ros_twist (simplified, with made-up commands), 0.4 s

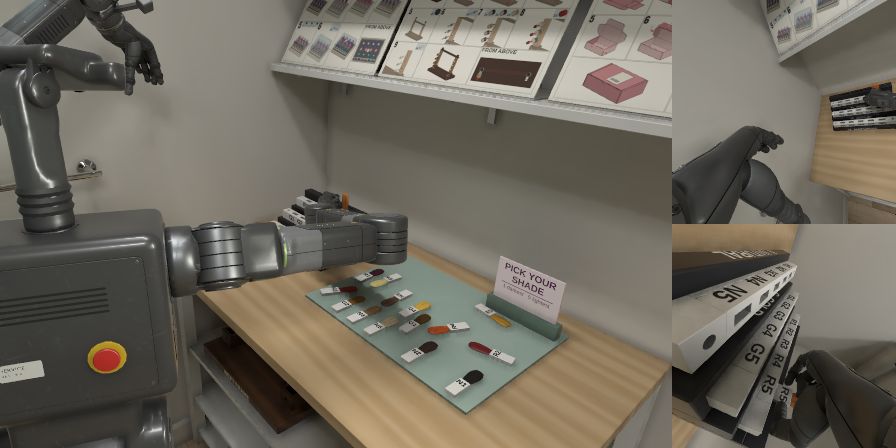R 569 -632 126, 35 -90 -27, 93 36 4, 14, tips 17 27 106, 17 67 108, 6 45 63, -10 43 56, -22 42 51. L 512 -123 508, 7 -4 -100, -86 50 -8, 96, tips 15 12 123, 21 -106 124, 4 -106 125, -13 -107 122, -28 -104 102. Base. Camera -660 -179 650, 87 -30 -39, -31 -95 3

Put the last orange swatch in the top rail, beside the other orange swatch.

right_twist: {linear: {x: -0.004, y: 0.011, z: 0.003}, angular: {x: 0.00, y: 0.00, z: 0.00}}
right_gripper: {position: 0.017}
right_thumb: {thumb_x: 0.000, thumb_y: 0.000, thumb_z: 0.000}
right_index: {index_x: 0.000, index_y: 0.000, index_z: 0.000}
right_middle: {middle_x: 0.000, middle_y: -0.003, middle_z: 0.024}
right_ring: {ring_x: 0.001, ring_y: -0.006, ring_z: 0.019}
right_little: {little_x: -0.002, little_y: -0.002, little_z: 0.012}
left_twist: {linear: {x: 0.000, y: 0.000, z: 0.000}, angular: {x: 0.00, y: 0.00, z: 0.00}}
left_gripper: {position: 0.096}
left_thumb: {thumb_x: 0.000, thumb_y: 0.000, thumb_z: 0.000}
left_index: {index_x: 0.000, index_y: 0.000, index_z: 0.000}
left_middle: {middle_x: 0.000, middle_y: 0.000, middle_z: 0.000}
left_ring: {ring_x: 0.000, ring_y: 0.000, ring_z: 0.000}
left_little: {little_x: 0.000, little_y: 0.000, little_z: 0.000}
cmd_vel: {linear: {x: 0.000, y: 0.000}, angular: {z: 0.000}}
